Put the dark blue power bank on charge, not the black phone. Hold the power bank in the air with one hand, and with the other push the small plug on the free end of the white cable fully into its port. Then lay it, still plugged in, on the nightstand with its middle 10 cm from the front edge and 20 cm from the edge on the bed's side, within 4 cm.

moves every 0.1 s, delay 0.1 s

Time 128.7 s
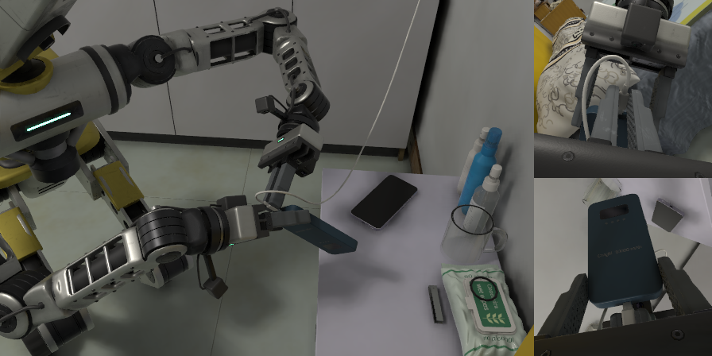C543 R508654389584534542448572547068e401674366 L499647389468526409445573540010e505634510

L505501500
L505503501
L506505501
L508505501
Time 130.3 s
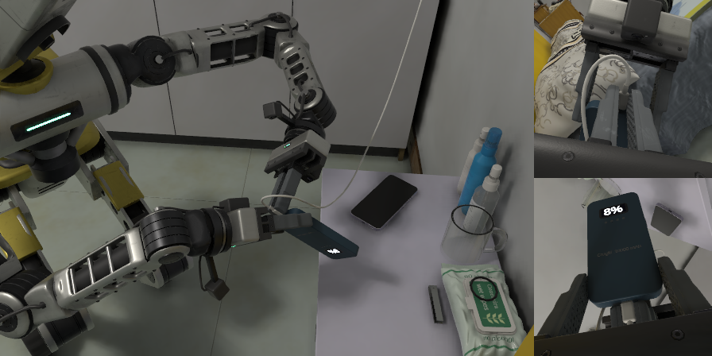C543 R508655388584535541447571546068e401674366 L501649389466525409445573541010e505636509

hold
hold
hold
hold
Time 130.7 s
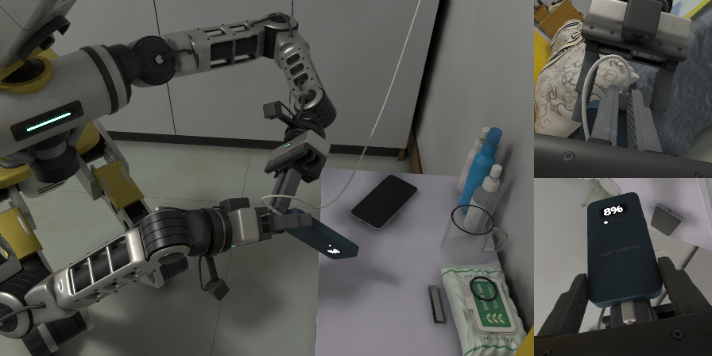C543 R508655388584535541447571546068e401674366 L501649389466525409445573541010e505637509

hold
hold
hold
L498499500500500500518
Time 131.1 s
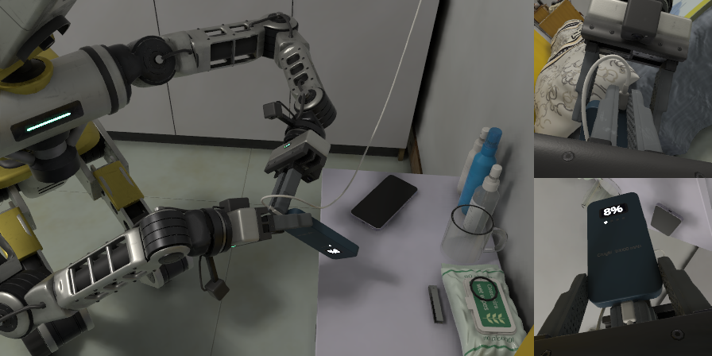C543 R508655388584535541447571546068e401674366 L501649389466525409445573541010e505637509

hold
hold
hold
L501499502
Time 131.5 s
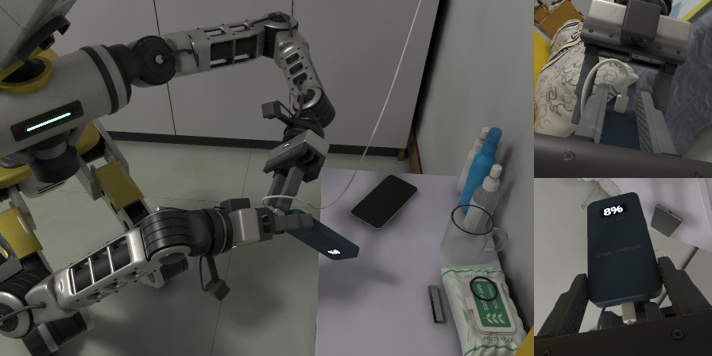C543 R509656388584536541447571546068e401674366 L500649389466525409445573541028e505636509

L503497508
L505495516
L507493525500501500500
R500500500499500499500 L506489531
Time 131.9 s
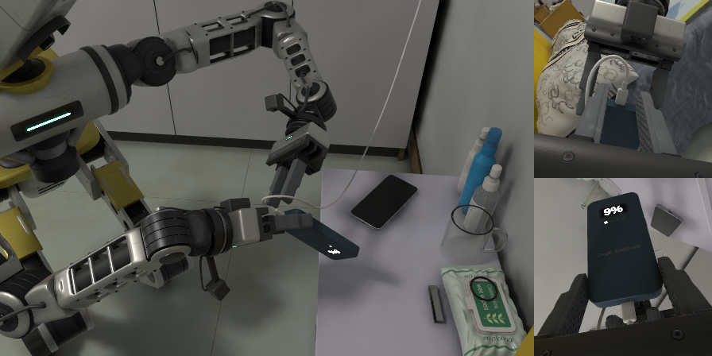C543 R509656388584536541447571546068e401674366 L502648394466525409445573541028e503631512

R501501500496498498500 L501481535
R503503501493497497500 L493475537
R505505502489495496500 L488473535
R506508502485493495500 L485474530
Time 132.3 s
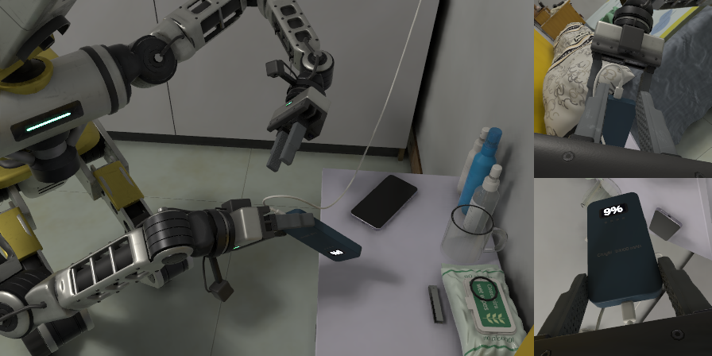C543 R510657389584537541448576539068e401673366 L502639409466525409446573541028e493611521

R508509503480492494500 L485477525
R509511503477491493500 L488482520
R510511503477490493500 L491487514
R510511503477490493500 L494491509
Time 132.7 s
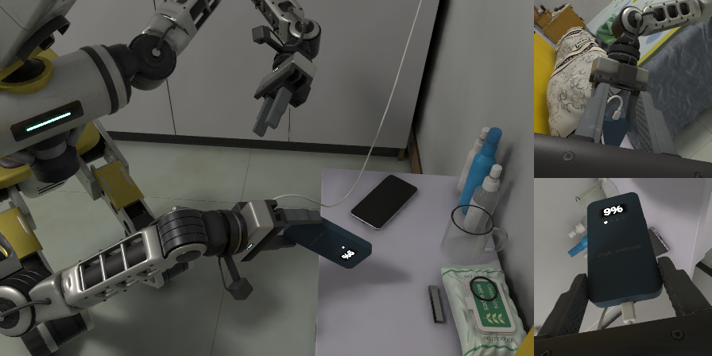C543 R513661390582542540452587507068e403670364 L496630419466525409446573541028e480601529

R510511504477490493500
R509511503477490493500 L499499501
R509511502477490493500
R510511503476490493500
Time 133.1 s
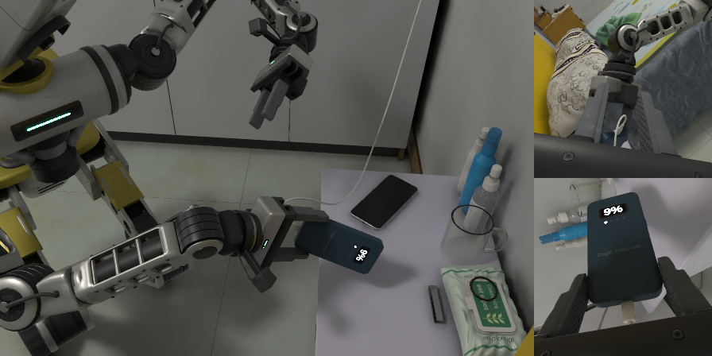C543 R518666391580548536462587470068e406665363 L495629421465525410446573541028e476600530

R510511503476490492500
R510510503477490492500
R510510502477490493500
R510510502477490493500
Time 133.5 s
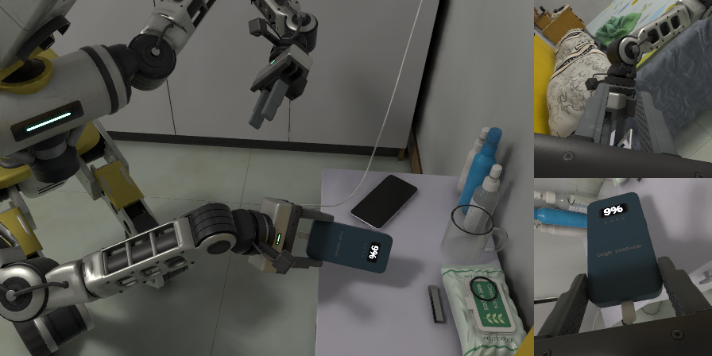C543 R522671392580552531477574436068e409662364 L495629421465525410446573541028e476600530

R510511502477490493500
R510511503477490493500
R510510503477490492500
R510509503477490492500
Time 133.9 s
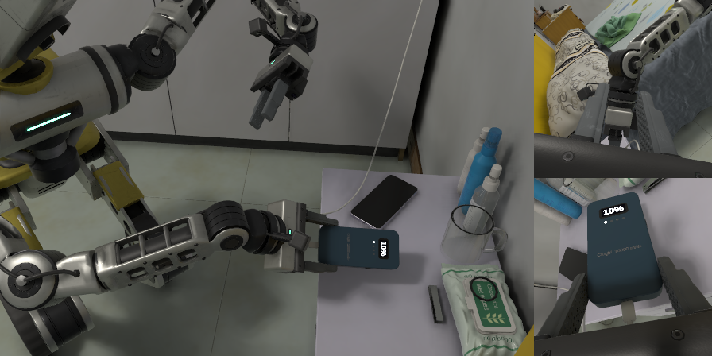C543 R527676393581554525495548413068e412658366 L495629421465525410446573541028e476600530

R510510502477490493500
R510512503477491493500
R510518503478491493500
R508524502482492494500
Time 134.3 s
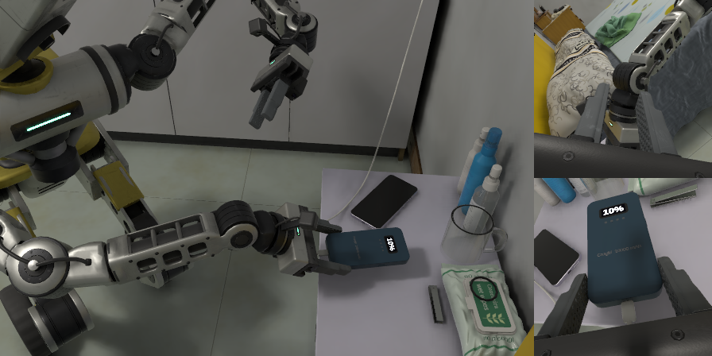C543 R531682395583553518511515402068e415656369 L495629421465525410446573541028e476600530

R504529501490495496500
R502529500496498498500
R501524500
R500516500499500500500
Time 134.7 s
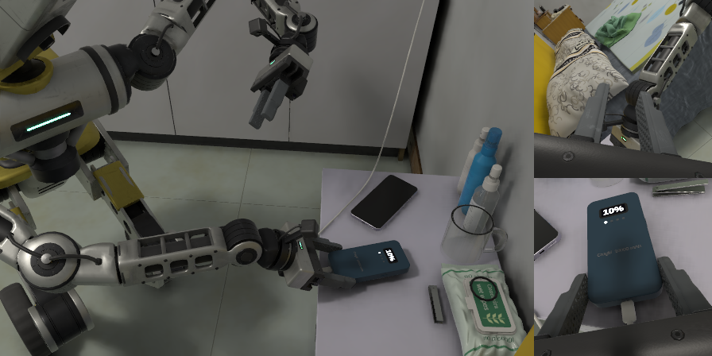C543 R533694395584552516518501402068e416658373 L495629421465525410446573541028e476600530

R499510500
R500504500
hold
hold
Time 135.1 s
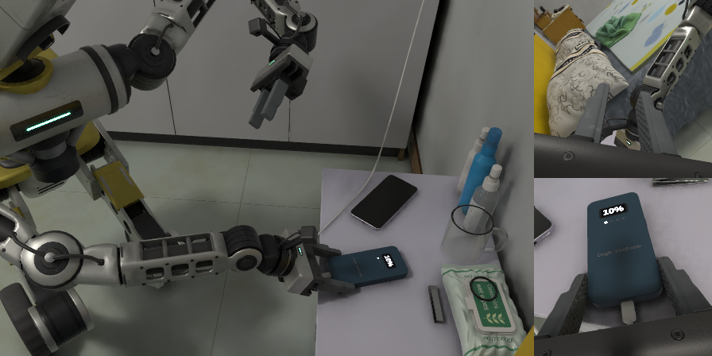C543 R533697395584552516519500402068e416660375 L495629421465525410446573541028e476600530

hold
hold
R500500500
hold
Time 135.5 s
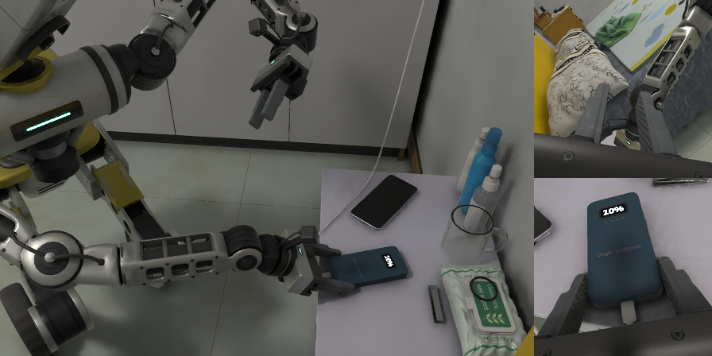C543 R533697395584552516518500402068e416660375 L495629421465525410446573541028e476600530

hold
hold
hold
hold
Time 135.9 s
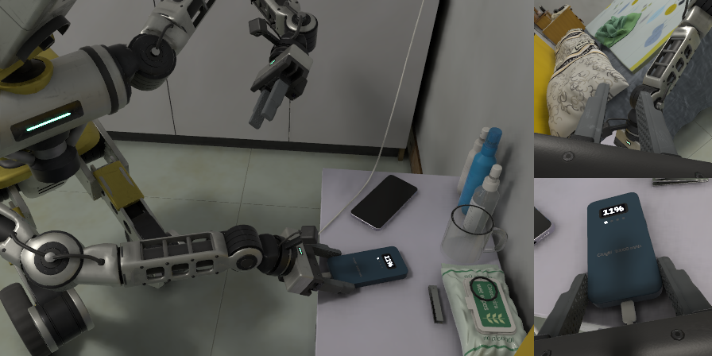C543 R533697395584552516518500402068e416660375 L495629421465525410446573541028e476600530

hold
hold
R500500500500500500532
hold
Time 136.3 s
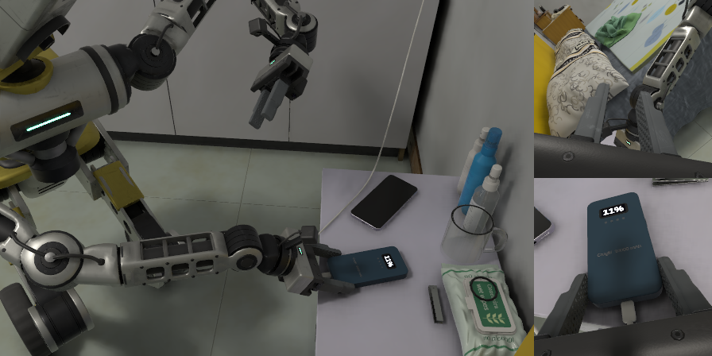C543 R533697395584553516518500402068e416660375 L495629421465525410446573541028e476600530

hold
hold
R500499500
R498496499
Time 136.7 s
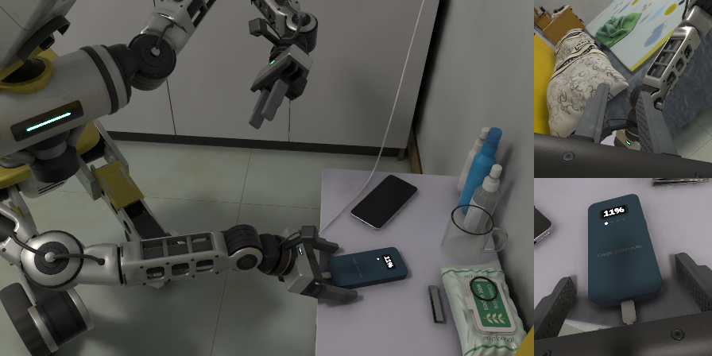C543 R533697395584553516518500402100e416660375 L495629421465525410446573541028e476600530

R495491498
R492483497
R490476497
R485469497
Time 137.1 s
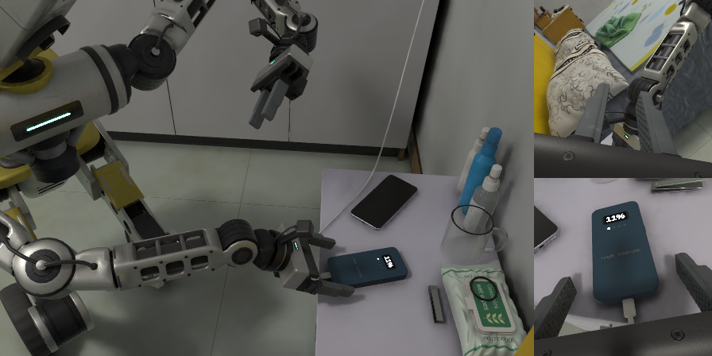C543 R530691394584552516518500402100e414660371 L495629421465525410446573541028e476600530

R480466497
R477466495
R477470495
R479475496
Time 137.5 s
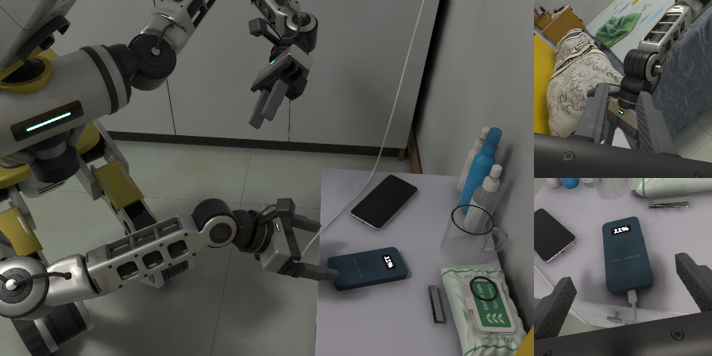C543 R522677393584552515518500402100e409658361 L495629421465525410446573541028e476600530

R482480497
R487485498
R491489498
hold
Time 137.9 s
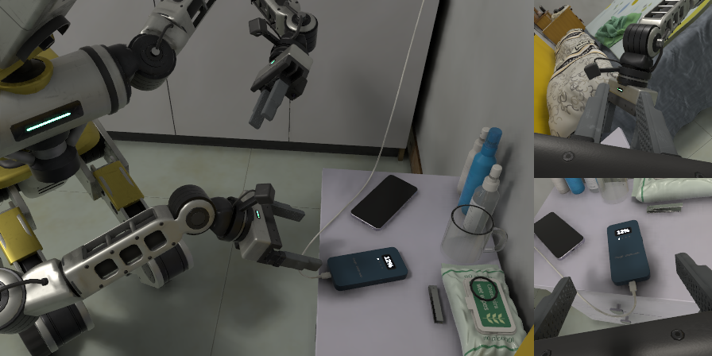C543 R515669392584552516518500402100e404656355 L495629421465525410446573541028e476600530

hold
hold
R500500501
hold
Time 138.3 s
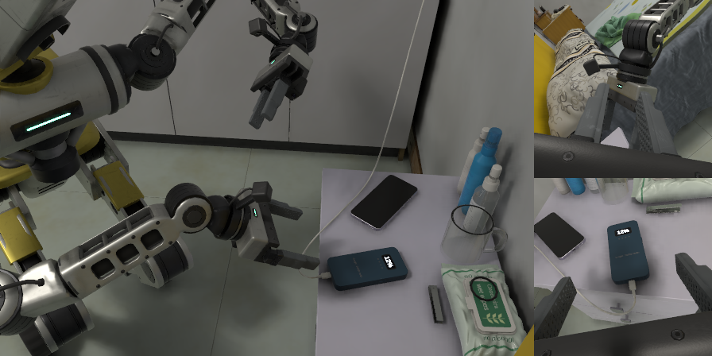C543 R514668391584552516518500402100e404655354 L495629421465525410446573541028e476600530

hold
hold
hold
hold
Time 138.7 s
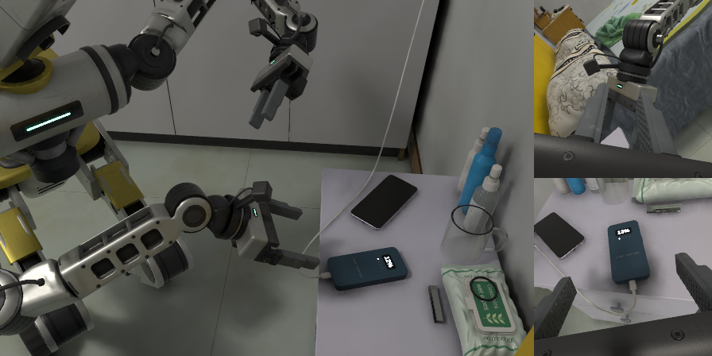C543 R514668391584552516518500402100e404655354 L495629421465525410446573541028e476600530

hold
hold
hold
hold
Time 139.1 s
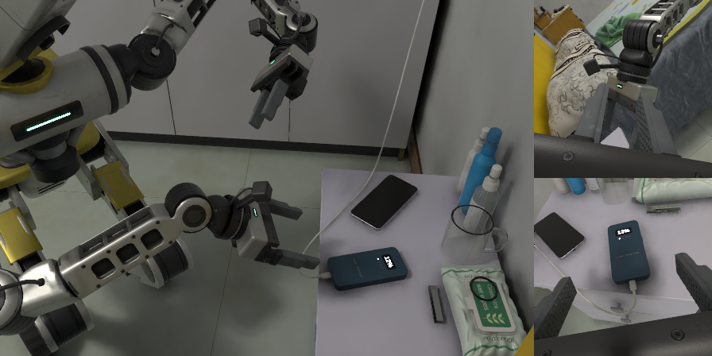C543 R514668391584552516518500402100e404655354 L495629421465525410446573541028e476600530

hold
hold
hold
hold
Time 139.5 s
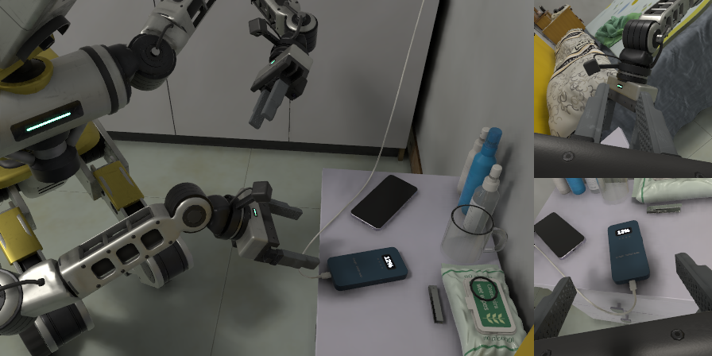C543 R514668391584552516518500402100e404655354 L495629421465525410446573541028e476600530

hold
hold
hold
hold
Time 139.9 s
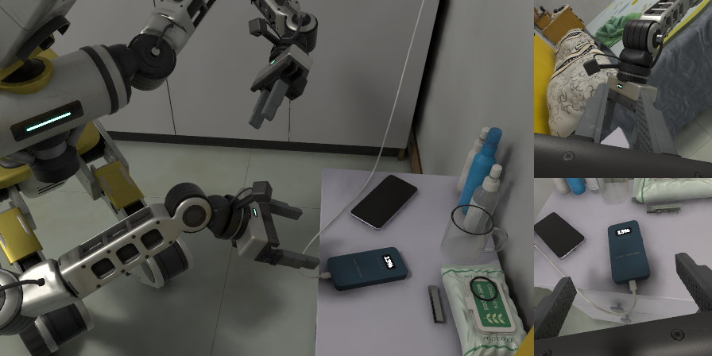C543 R514668391584552516518500402100e404655354 L495629421465525410446573541028e476600530

done
